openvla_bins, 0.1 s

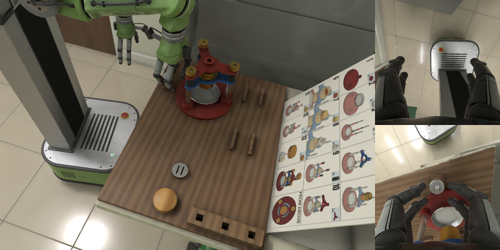R -45 -141 843, -6 58 81, 54 -67 52, 42, tips 19 -29 146, 18 29 146, -18 29 146, -18 -29 146. L -257 -328 1238, -6 58 81, -12 80 -58, 126, tips 18 74 147, 18 -74 147, -18 -74 147, -18 74 147. Base. Camera 1526, 6 -58 -81

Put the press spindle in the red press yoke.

128 128 128 128 128 128 64 128 133 128 128 123 128 128 123 128 128 133 128 128 128 128 128 128 128 255 128 128 128 128 128 128 128 128 128 128 128 128 128 128 128
